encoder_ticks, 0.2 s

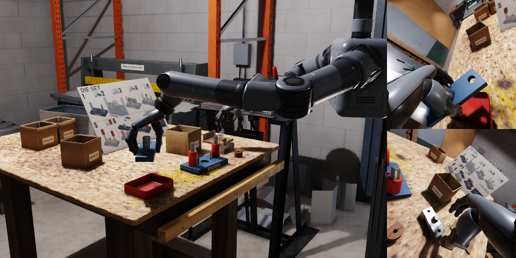R joints 33 71 -60 133 22 -70 80, 509 -168 92, 5 1 -100, 100 -2 5, 62, tips 17 7 123, 27 85 125, 6 86 125, -13 40 66. L joints 51 60 -40 70 -124 62 -151, 707 322 138, -1 0 -100, -98 -19 0, 48, tips 17 -13 124, 26 -78 125, 6 -77 125, -15 -77 121. Torso joints 784. Base. Camera 312 1459 499, 20 -95 -24, -98 -21 0
2428,2854,1370,3565,2295,1256,2963,62,17,7,123,27,85,125,6,86,125,-13,40,66,2632,2729,1598,2845,639,2754,328,48,17,-13,124,26,-78,125,6,-77,125,-15,-77,121,784,0,0,2048

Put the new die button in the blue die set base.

2411,2873,1405,3535,2314,1238,3013,62,17,7,123,28,85,125,6,86,125,-13,40,66,2634,2734,1600,2855,639,2761,332,33,20,-47,116,24,-57,121,6,-66,122,-15,-73,121,785,0,0,2048
